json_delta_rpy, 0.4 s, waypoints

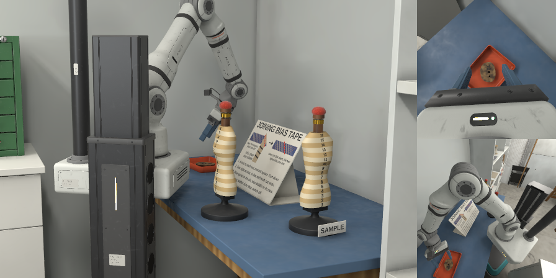R 520 -103 125, 6 53 -84, 99 -10 1, 70. Base. Camera -1707 -550 495, 97 19 -17, 19 -98 1

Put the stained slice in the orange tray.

{"arm": {"position": {"x": 0.1, "y": 0.0, "z": 16.8}, "rotation": {"roll": 0.1, "pitch": 0.0, "yaw": 0.1}}, "base": {"forward": 0.2, "left": -0.1, "turn_left": 0.0}}
